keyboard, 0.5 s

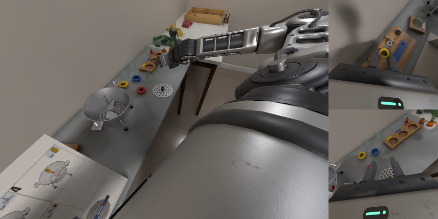R -19 323 558, -51 58 64, 78 0 63, 40. L -592 399 -127, -4 67 74, 100 0 6, 22. Base. Head -46 52. Camera 514, 0 79 62, 100 0 0

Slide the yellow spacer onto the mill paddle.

L> d30 r100 w94 e4 x8
